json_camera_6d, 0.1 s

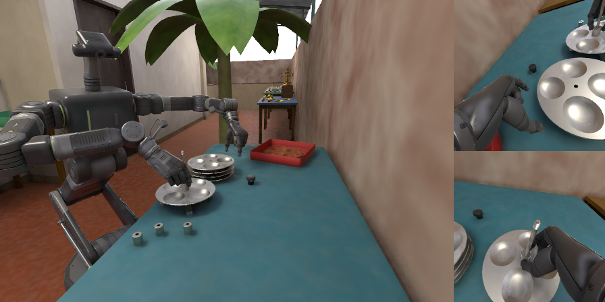R -142 105 802, 28 76 59, 80 16 -58, 12, tips 16 27 124, 16 65 125, 6 45 63, -10 43 56, -22 42 51. L 28 0 1083, -14 97 17, -58 -22 78, 56, tips 15 2 125, 15 -95 126, 6 -44 74, -10 -40 66, -22 -40 59. Base. Camera 407, -3 -95 -30
{"right": {"position": [-0.142, 0.105, 0.802], "rotation": [0.532, -0.634, 0.561, 0.799, 0.156, -0.581], "gripper": 0.012, "thumb": [0.016, 0.027, 0.124], "index": [0.016, 0.065, 0.125], "middle": [0.006, 0.045, 0.063], "ring": [-0.010, 0.043, 0.056], "little": [-0.022, 0.042, 0.051]}, "left": {"position": [0.028, 0.000, 1.083], "rotation": [-0.801, -0.012, -0.599, -0.582, -0.224, 0.782], "gripper": 0.056, "thumb": [0.015, 0.002, 0.125], "index": [0.015, -0.095, 0.126], "middle": [0.006, -0.044, 0.074], "ring": [-0.010, -0.040, 0.066], "little": [-0.022, -0.040, 0.059]}, "base": [0.000, 0.000, 0.000]}

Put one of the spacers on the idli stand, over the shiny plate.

{"right": {"position": [-0.154, 0.088, 0.787], "rotation": [0.541, -0.625, 0.562, 0.793, 0.159, -0.587], "gripper": 0.020, "thumb": [0.016, 0.020, 0.124], "index": [0.016, 0.073, 0.125], "middle": [0.006, 0.044, 0.067], "ring": [-0.010, 0.042, 0.058], "little": [-0.022, 0.041, 0.052]}, "left": {"position": [0.027, 0.000, 1.083], "rotation": [-0.801, -0.011, -0.599, -0.582, -0.224, 0.782], "gripper": 0.055, "thumb": [0.015, 0.001, 0.124], "index": [0.016, -0.095, 0.125], "middle": [0.006, -0.044, 0.075], "ring": [-0.010, -0.040, 0.066], "little": [-0.022, -0.040, 0.059]}, "base": [0.000, 0.000, 0.000]}
